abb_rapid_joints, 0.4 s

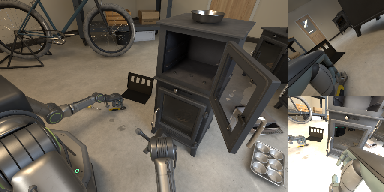R joints -3 59 136 57 -66 48, 458 -349 297, 0 42 -91, 100 0 0, 19, tips 20 30 128, 20 82 130, 7 52 88, -12 47 79, -26 46 71. L joints 29 4 59 22 -29 -19, 806 179 40, 36 -10 -93, -90 24 -37, 0, tips 25 -53 96, 20 -57 148, 7 -52 89, -12 -48 79, -27 -46 71. Torso joints 94. Camera 56 -580 921, 66 46 -59, 59 -81 3
T_ROB_R: MoveAbsJ [-3.1,59.2,135.8,57.4,-66.2,48.3], vmax, fine, tool0;
T_ROB_R: g_MoveTo 19.1;
T_ROB_R: Set_thumb [19.9,29.7,127.9];
T_ROB_R: Set_index [20.3,81.6,129.7];
T_ROB_R: Set_middle [7.2,51.7,88.2];
T_ROB_R: Set_ring [-11.7,47.5,78.7];
T_ROB_R: Set_little [-25.7,46.5,71.3];
T_ROB_L: MoveAbsJ [28.6,4.0,59.2,22.2,-28.8,-19.5], vmax, fine, tool0;
T_ROB_L: g_MoveTo 0.0;
T_ROB_L: Set_thumb [25.2,-52.7,95.6];
T_ROB_L: Set_index [20.4,-56.9,148.2];
T_ROB_L: Set_middle [7.1,-51.5,88.7];
T_ROB_L: Set_ring [-11.8,-47.9,78.6];
T_ROB_L: Set_little [-26.7,-46.1,71.2];
Set_torso [94.2];

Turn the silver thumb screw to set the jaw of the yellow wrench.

T_ROB_R: g_MoveTo 18.8;
T_ROB_R: Set_thumb [19.9,29.6,127.6];
T_ROB_R: Set_index [19.9,81.7,129.6];
T_ROB_R: Set_middle [7.2,51.8,87.7];
T_ROB_R: Set_ring [-11.8,47.6,78.0];
T_ROB_R: Set_little [-25.2,47.2,71.0];
T_ROB_L: MoveAbsJ [28.8,3.7,56.0,22.5,-25.7,-20.5], vmax, fine, tool0;
T_ROB_L: Set_thumb [25.6,-52.5,96.1];
T_ROB_L: Set_index [20.3,-56.9,148.5];
T_ROB_L: Set_middle [7.1,-51.5,88.6];
T_ROB_L: Set_ring [-11.8,-47.9,78.5];
T_ROB_L: Set_little [-26.3,-46.1,71.8];
